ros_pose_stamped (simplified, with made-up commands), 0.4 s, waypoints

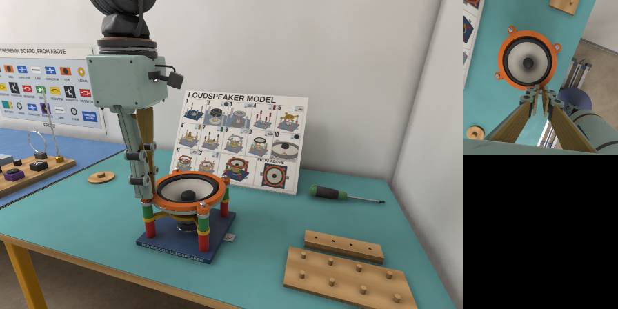R 471 -272 136, 0 0 -100, -98 -20 0, 10. Camera 96 -565 375, 89 27 -36, 30 -95 2
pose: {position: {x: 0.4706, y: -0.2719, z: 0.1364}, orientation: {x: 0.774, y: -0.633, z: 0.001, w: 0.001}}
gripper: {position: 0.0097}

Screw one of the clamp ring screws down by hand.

pose: {position: {x: 0.4701, y: -0.2710, z: 0.1354}, orientation: {x: 0.525, y: -0.851, z: -0.002, w: -0.002}}
gripper: {position: 0.0067}
